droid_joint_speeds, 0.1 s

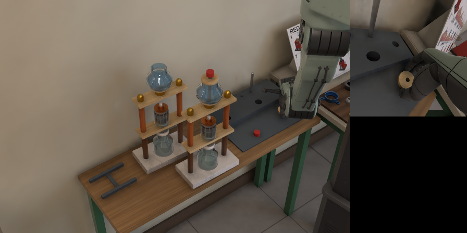R joints 52 18 48 -18 -31 29, 427 -467 28, 1 0 -100, 38 -93 0, 52, tips 19 19 149, 31 90 150, 8 90 150, -14 49 79. Torso joints 790. Base. Camera -410 994 1509, 53 -51 -68, -71 -71 -2

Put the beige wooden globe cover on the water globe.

[0.00, 0.00, 0.00, 0.00, 0.00, 0.00, 0.68, 0.009, 0.084, -0.008, -0.001, -0.036, -0.009, 0.000, 0.000, 0.000, 0.000, 0.000, -0.021, 0.000, 0.000, 0.000, 0.00]
